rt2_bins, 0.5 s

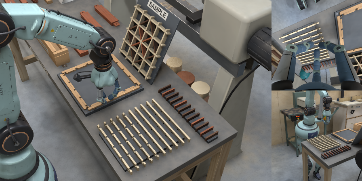R 313 7 184, 0 0 -100, 78 63 0, 15, tips 0 -18 146, 12 7 145, -12 7 145. Base. Camera -65 -781 1092, 38 59 -71, 84 -55 -1

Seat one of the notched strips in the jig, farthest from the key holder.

0 120 103 101 129 127 75 219 128 124 130 135 132 131 121 132 131 128 128 128
